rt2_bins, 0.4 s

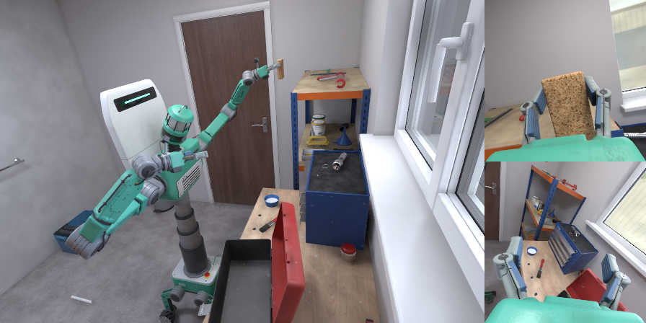R 367 -301 546, 56 82 -13, 81 -53 24, 116. L 558 504 771, 94 -1 34, 0 -100 -2, 60. Base. Camera 858 -1151 950, -31 85 -43, 95 29 -11

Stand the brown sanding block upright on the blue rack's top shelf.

0 128 124 127 129 128 128 0 128 124 129 129 128 128 144 128 128 128
